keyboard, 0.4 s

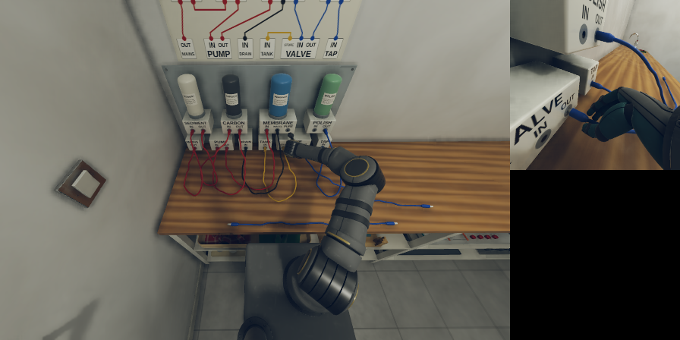R 261 658 625, -1 84 55, 100 0 1, 14, tips 13 27 104, 20 53 105, 5 54 106. Base. Head 0 52. Camera 1538, 0 79 61, 100 0 0

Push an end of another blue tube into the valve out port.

> f2 s7 k1 z5 thumb 0 -2 0 index 1 1 0
